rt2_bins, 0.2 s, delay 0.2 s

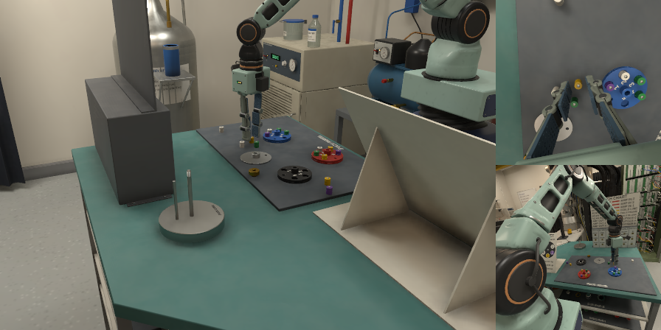R 546 -218 43, 0 -1 -100, -93 -37 1, 29. Base. Camera 1083 847 470, -40 -82 -41, -90 44 0

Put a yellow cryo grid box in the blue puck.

0 128 128 128 128 128 128 242 128 128 128
